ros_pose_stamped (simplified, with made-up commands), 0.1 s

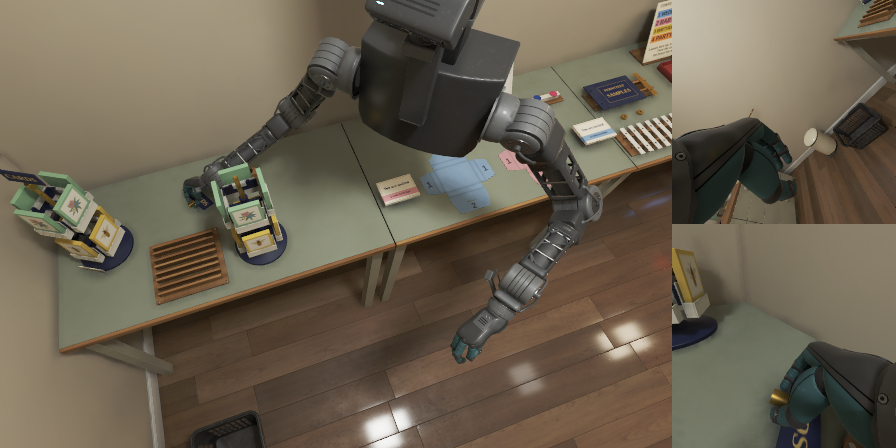R 323 -721 10, 44 -13 -89, -28 -96 0, 15, tips 15 25 125, 16 67 126, 6 44 74, -10 40 66. L 492 335 281, 42 20 -89, -76 60 -22, 24, tips 15 -27 125, 24 -66 126, 6 -66 125, -10 -40 66. Base. Camera 794 137 1311, -42 -21 -88, -43 90 -1
right_pose: {position: {x: 0.3231, y: -0.7205, z: 0.0100}, orientation: {x: 0.962, y: -0.139, z: 0.233, w: 0.034}}
right_gripper: {position: 0.0153}
right_thumb: {thumb_x: 0.0153, thumb_y: 0.0252, thumb_z: 0.1246}
right_index: {index_x: 0.0157, index_y: 0.0674, index_z: 0.1257}
right_middle: {middle_x: 0.0061, middle_y: 0.0438, middle_z: 0.0742}
right_ring: {ring_x: -0.0099, ring_y: 0.0401, ring_z: 0.0657}
left_pose: {position: {x: 0.4925, y: 0.3352, z: 0.2808}, orientation: {x: -0.445, y: 0.863, z: -0.007, w: 0.239}}
left_gripper: {position: 0.0241}
left_thumb: {thumb_x: 0.0150, thumb_y: -0.0273, thumb_z: 0.1246}
left_index: {index_x: 0.0241, index_y: -0.0663, index_z: 0.1257}
left_middle: {middle_x: 0.0060, middle_y: -0.0664, middle_z: 0.1252}
left_ring: {ring_x: -0.0100, ring_y: -0.0401, ring_z: 0.0657}
base: {forward: 0.0000, left: 0.0000, turn_left: 0.000}

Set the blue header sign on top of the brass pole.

right_pose: {position: {x: 0.3229, y: -0.7195, z: 0.0090}, orientation: {x: 0.962, y: -0.139, z: 0.233, w: 0.034}}
right_gripper: {position: 0.0083}
right_thumb: {thumb_x: 0.0153, thumb_y: 0.0302, thumb_z: 0.1246}
right_index: {index_x: 0.0157, index_y: 0.0614, index_z: 0.1257}
right_middle: {middle_x: 0.0060, middle_y: 0.0439, middle_z: 0.0742}
right_ring: {ring_x: -0.0099, ring_y: 0.0402, ring_z: 0.0655}
left_pose: {position: {x: 0.4924, y: 0.3353, z: 0.2806}, orientation: {x: -0.445, y: 0.863, z: -0.007, w: 0.238}}
left_gripper: {position: 0.0244}
left_thumb: {thumb_x: 0.0154, thumb_y: -0.0271, thumb_z: 0.1247}
left_middle: {middle_x: 0.0060, middle_y: -0.0673, middle_z: 0.1245}
left_ring: {ring_x: -0.0101, ring_y: -0.0401, ring_z: 0.0658}
